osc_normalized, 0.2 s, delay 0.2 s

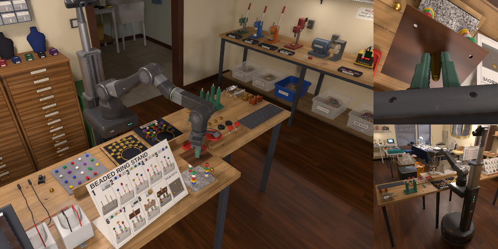R 794 85 174, 0 0 -100, 56 -83 0, 15. Base. Camera 1551 -652 1065, -62 54 -56, 65 76 1

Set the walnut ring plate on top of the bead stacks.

[0.003, 0.000, -0.008, 0.000, 0.000, 0.000, 0.86, 0.000, 0.000, 0.000]
